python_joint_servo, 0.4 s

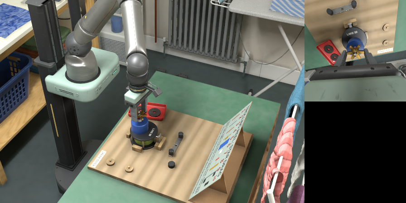R joints -13 34 -61 102 33 64 130, 463 -257 153, 0 0 -100, -14 -99 0, 54. Torso joints 528. Camera 992 -1269 1190, -32 69 -65, 91 42 -1
arm.servo_j([-0.233, 0.589, -1.062, 1.775, 0.569, 1.119, 2.267])
arm.gripper.move(0.054)
torso.move(0.528)

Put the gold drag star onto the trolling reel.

arm.servo_j([-0.232, 0.590, -1.060, 1.777, 0.569, 1.117, 2.266])
arm.gripper.move(0.066)
